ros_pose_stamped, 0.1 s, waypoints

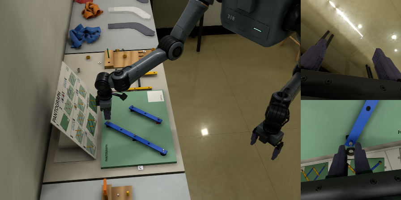R 604 -321 88, 0 0 -100, 61 79 0, 18. L 242 308 128, 0 0 -100, 0 100 0, 94. Base. Camera 1179 676 1220, -48 -56 -67, -76 65 0
right_pose: {position: {x: 0.6040, y: -0.3209, z: 0.0879}, orientation: {x: 0.323, y: 0.946, z: -0.001, w: 0.002}}
right_gripper: {position: 0.0183}
left_pose: {position: {x: 0.2423, y: 0.3082, z: 0.1282}, orientation: {x: 0.000, y: -1.000, z: 0.000, w: 0.000}}
left_gripper: {position: 0.0940}
base: {forward: 0.0000, left: 0.0000, turn_left: 0.000}

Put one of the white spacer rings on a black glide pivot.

right_pose: {position: {x: 0.6040, y: -0.3209, z: 0.0779}, orientation: {x: 0.323, y: 0.946, z: -0.001, w: 0.002}}
right_gripper: {position: 0.0003}
left_pose: {position: {x: 0.2425, y: 0.3082, z: 0.1284}, orientation: {x: 0.000, y: -1.000, z: 0.000, w: 0.000}}
base: {forward: 0.0001, left: -0.0002, turn_left: 0.000}
